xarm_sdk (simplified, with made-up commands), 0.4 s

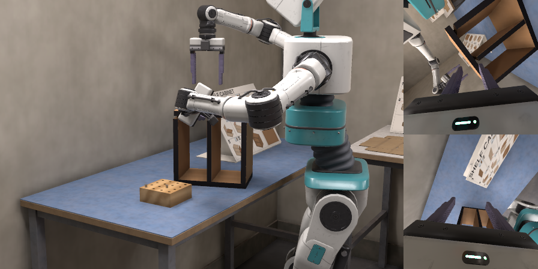R 469 -252 326, 0 0 -100, -100 0 0, 94. L 395 103 277, -1 -97 -26, 47 22 -85, 50. Base. Camera -29 2007 605, 22 -95 -21, -97 -22 0
right.set_servo_cartesian([468.7, -251.6, 325.9, -180.0, -0.2, -90.1])
right.set_gripper_position(623)
left.set_servo_cartesian([395.1, 102.5, 276.7, -106.6, 27.0, 172.0])
left.set_gripper_position(334)
base.move(0.0, 0.0, 0.0)

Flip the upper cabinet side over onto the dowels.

right.set_servo_cartesian([468.8, -251.6, 325.8, -180.0, -0.2, -90.1])
left.set_servo_cartesian([364.4, 101.7, 256.5, -92.7, 4.7, 179.9])
